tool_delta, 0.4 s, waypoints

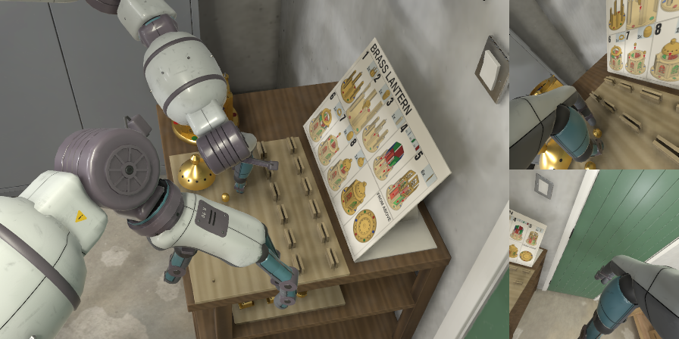R -22 681 405, 0 100 -1, 99 0 -13, 119, tips 21 -14 152, 30 130 154, 6 130 155. L -8 1073 911, 0 100 0, -13 0 -99, 18, tips 22 -31 153, 23 -84 154, 9 -54 93. Base. Camera 1109, 1 75 66, 100 -2 0

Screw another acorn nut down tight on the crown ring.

R500500500500500499500t500500500m500500500 L500500506500500502497t500497500i500502500m499500500 B500500500
